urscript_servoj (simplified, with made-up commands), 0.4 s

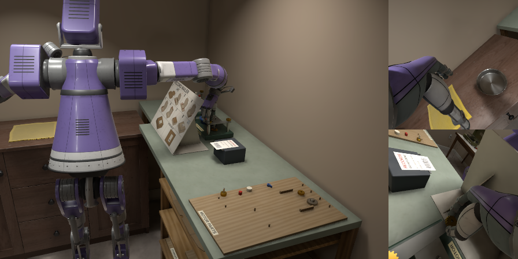R joints 105 74 -122 50 122 -103 -164, 274 -575 109, 0 0 -100, -70 72 0, 19, tips 15 31 124, 23 65 125, 6 64 125, -10 41 63. L joints 68 42 -41 116 44 -98 48, 496 175 245, 0 0 -100, -100 0 0, 96, tips 15 12 123, 21 -106 124, 4 -106 125, -13 -107 122. Torso joints 515. Base. Camera -1251 -187 725, 90 -18 -39, -18 -98 4
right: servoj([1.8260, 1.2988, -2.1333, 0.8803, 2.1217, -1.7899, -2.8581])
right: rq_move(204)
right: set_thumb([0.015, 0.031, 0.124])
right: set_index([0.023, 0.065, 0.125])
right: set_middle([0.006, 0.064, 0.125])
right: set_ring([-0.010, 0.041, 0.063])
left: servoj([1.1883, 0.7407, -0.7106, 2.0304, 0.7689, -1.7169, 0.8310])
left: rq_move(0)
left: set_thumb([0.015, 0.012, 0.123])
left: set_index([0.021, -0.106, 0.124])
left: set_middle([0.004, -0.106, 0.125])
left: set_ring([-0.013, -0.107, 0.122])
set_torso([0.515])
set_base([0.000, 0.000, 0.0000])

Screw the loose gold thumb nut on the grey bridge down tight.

right: servoj([1.7824, 1.3449, -2.0854, 0.8398, 2.2583, -1.7469, -2.6402])
right: rq_move(246)
right: set_thumb([0.016, 0.044, 0.119])
right: set_index([0.022, 0.056, 0.123])
right: set_middle([0.006, 0.056, 0.123])
right: set_ring([-0.010, 0.041, 0.060])
left: servoj([1.1883, 0.7408, -0.7107, 2.0325, 0.7688, -1.7184, 0.8323])
set_base([0.000, 0.000, -0.0001])
